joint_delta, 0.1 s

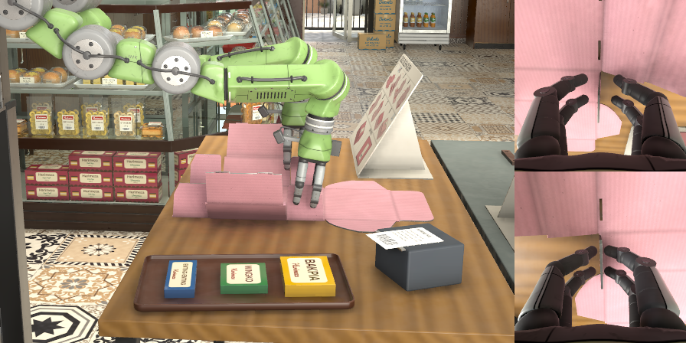R joints -7 53 15 23 138 124 54, 649 -124 51, -15 0 -99, 1 100 0, 9, tips 18 -11 146, 18 14 146, -18 14 146, -18 -15 146. L joints -8 23 47 31 46 -127 -37, 622 122 66, 0 -1 -100, 1 100 -1, 37, tips 18 26 146, 18 -26 147, -18 -26 147, -18 26 147. Torso joints 681. Base. Camera 651 -1790 571, -6 96 -27, 100 6 0

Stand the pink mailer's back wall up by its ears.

R500501499500501499500491t500505500i500495500m500495500r500504500 L500501499500500500500501t500501500i500499500m500500500r500500500 B500500500
